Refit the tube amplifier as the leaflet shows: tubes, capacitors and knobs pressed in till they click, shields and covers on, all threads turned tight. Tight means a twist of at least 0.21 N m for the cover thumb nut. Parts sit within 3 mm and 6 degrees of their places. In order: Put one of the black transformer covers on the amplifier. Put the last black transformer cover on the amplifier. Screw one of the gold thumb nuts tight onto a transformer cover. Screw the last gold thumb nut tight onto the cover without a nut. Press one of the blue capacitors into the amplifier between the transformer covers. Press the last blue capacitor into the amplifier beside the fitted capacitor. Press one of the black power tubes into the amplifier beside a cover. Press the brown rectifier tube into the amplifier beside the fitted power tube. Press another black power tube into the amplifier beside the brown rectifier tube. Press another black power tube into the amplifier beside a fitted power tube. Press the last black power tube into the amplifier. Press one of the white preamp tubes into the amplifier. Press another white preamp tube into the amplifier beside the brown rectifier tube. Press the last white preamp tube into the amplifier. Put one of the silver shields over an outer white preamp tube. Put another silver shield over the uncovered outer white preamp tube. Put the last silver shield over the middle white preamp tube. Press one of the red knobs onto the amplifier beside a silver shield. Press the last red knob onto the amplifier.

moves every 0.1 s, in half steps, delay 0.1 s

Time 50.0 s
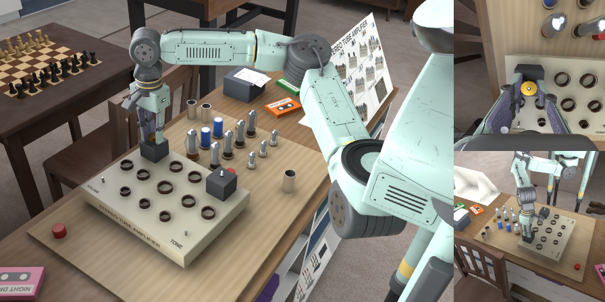C539 R461666472500600500577500436025e551609469

R502500498500608500500e500478492
R502500498500568500500
R502500498500528500500
R502500498500506500500
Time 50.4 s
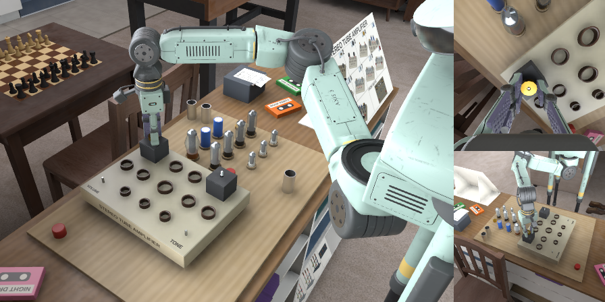C539 R461666472500600500526500403025e551605468

hold
hold
R500500500500500500500
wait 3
R502500500500496500511
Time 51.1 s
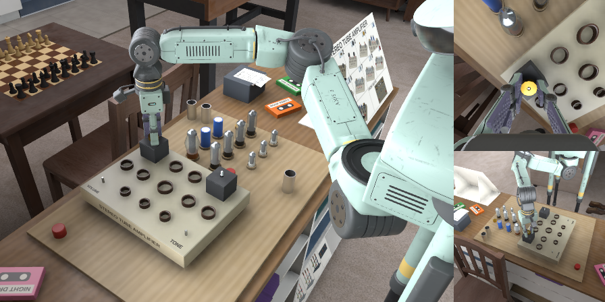C539 R461666472500600500524500403025e551605468

R502500498500492500500
R502500498500480500500
R500500500500464500500
R500500502500432500500e498514506
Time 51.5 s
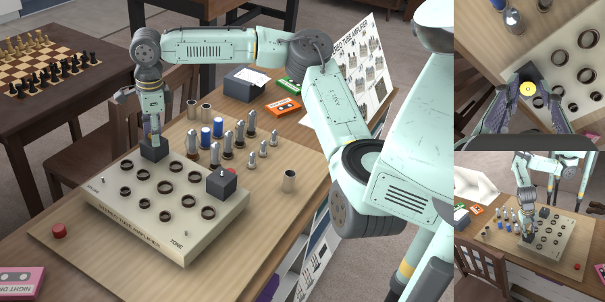C539 R461666472500600500531500405036e552606468

R500500500500404498500
R500500500500388498500e498520506
R500500500500386500500
R502500502500386500500
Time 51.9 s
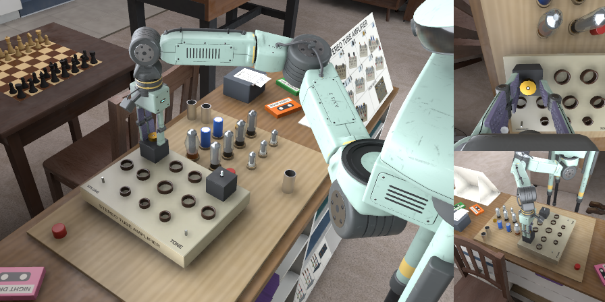C539 R461666472500600500585500447036e551609469

R500500502500384500500e500524508
R500502502500384500500
R500500500500386500500e498516504
R500500500500382500500
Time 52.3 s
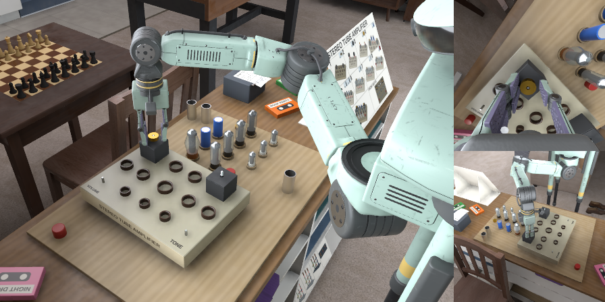C539 R461666472500600500599500515036e551614471

R498498500500384500500e496512502
R498500500500384500500
R500500502502384500500e496516504
R500502502500386500500e494512502
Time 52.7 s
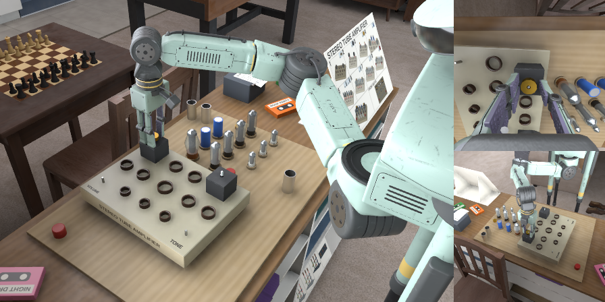C539 R461666472500600500548500588036e551618472

R500500500500384500500
R498500500500384500500
R498500500502386500500e496514502
R498502500502386500500
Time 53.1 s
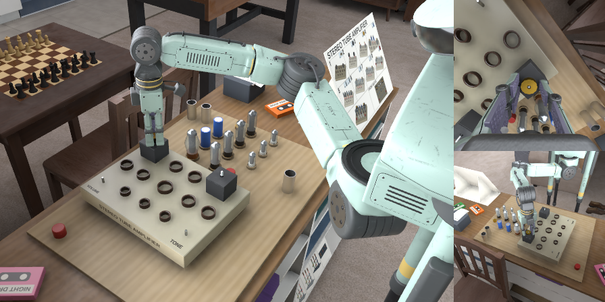C539 R461666472500600500468500595036e550621472

R500500498500386500500e494504500
R500500498500384498500
R500500500500386500500
R498500498500386500500e498502500
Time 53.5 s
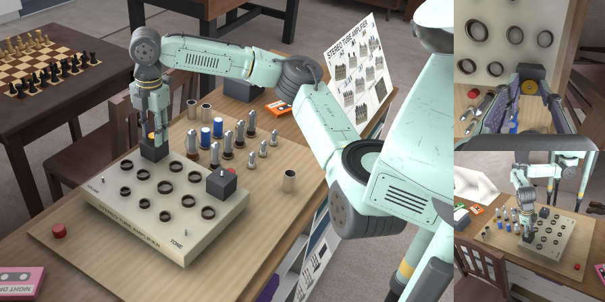C539 R461666472500600500409500542036e549623473

R500500498500386500500e504482498
R500498498500384500500e504482498
R502500500500384500500
R500500500500384500500e502510502
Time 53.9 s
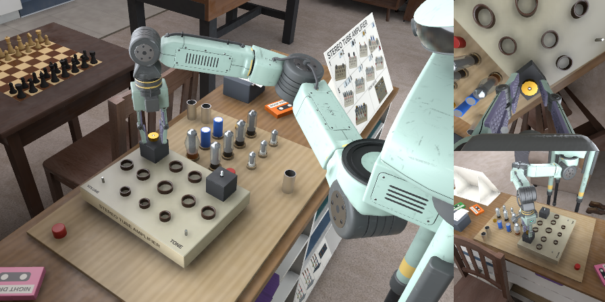C539 R461666472500600500407500464036e549622472

R500500500500384500500
R500498500500384500500e496506500
R500500500500390500479
R500500500500426500500
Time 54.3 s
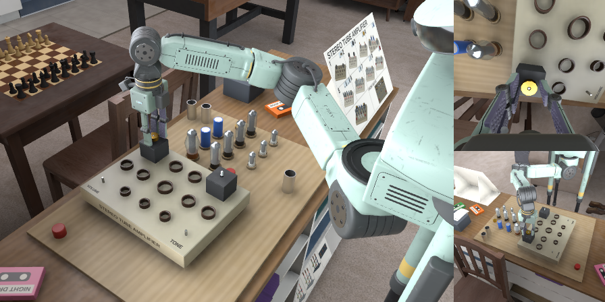C539 R461666472500600500463500407036e549624473

hold
R500500500500508500500
R500500498500534500500e504494500
R500500498500568500500
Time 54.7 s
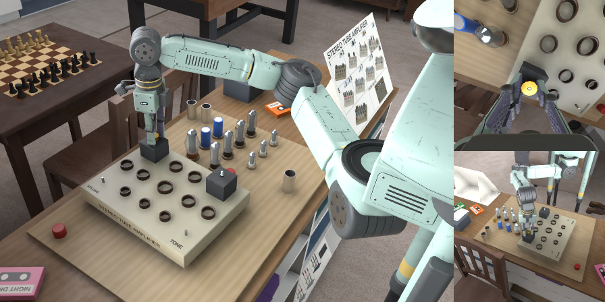C539 R461666472500600500481500402025e549626473

R500500500500598500500e502486498
R500500500500612500500
R500500500500616500500e502486498
R500500500500618500500
